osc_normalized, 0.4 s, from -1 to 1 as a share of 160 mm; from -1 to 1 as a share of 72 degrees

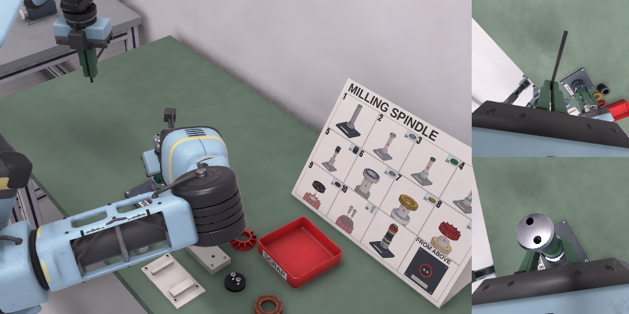R 539 18 99, 16 62 -77, 97 -25 0, 40. L 496 216 272, 1 0 -100, 66 -75 1, 4. Base. Camera -9 -892 1006, 49 59 -64, 77 -64 1

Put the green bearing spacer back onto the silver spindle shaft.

[0.000, 0.000, -0.051, 0.000, 0.000, 0.000, 0.98, 0.000, 0.000, 0.000, 0.000, 0.000, 0.000, 1.00, 0.000, 0.000, 0.000]
